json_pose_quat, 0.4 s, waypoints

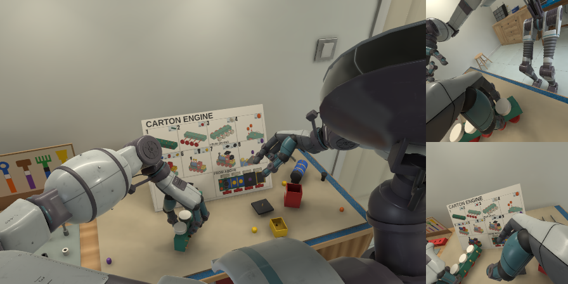R 627 -83 207, -4 75 -66, 97 -14 -22, 39, tips 22 17 154, 21 99 155, 9 55 92. L 592 168 76, -1 0 -100, 49 87 -1, 29, tips 22 -32 153, 34 -80 155, 9 -82 154. Base. Camera -66 326 822, 78 -28 -56, -33 -94 2
{"right": {"position": [0.627, -0.083, 0.207], "rotation": [0.337, -0.718, -0.561, -0.238], "gripper": 0.039, "thumb": [0.022, 0.017, 0.154], "index": [0.021, 0.099, 0.155], "middle": [0.009, 0.055, 0.092]}, "left": {"position": [0.592, 0.168, 0.076], "rotation": [0.005, -0.256, -0.967, 0.002], "gripper": 0.029, "thumb": [0.022, -0.032, 0.153], "index": [0.034, -0.080, 0.155], "middle": [0.009, -0.082, 0.154]}, "base": [0.000, 0.000, 0.000]}

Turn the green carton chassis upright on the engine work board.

{"right": {"position": [0.627, -0.083, 0.211], "rotation": [0.330, -0.715, -0.568, -0.241], "gripper": 0.040, "thumb": [0.022, 0.016, 0.154]}, "left": {"position": [0.592, 0.168, 0.080], "gripper": 0.010, "thumb": [0.023, -0.046, 0.151], "index": [0.033, -0.075, 0.153], "middle": [0.009, -0.076, 0.153]}}
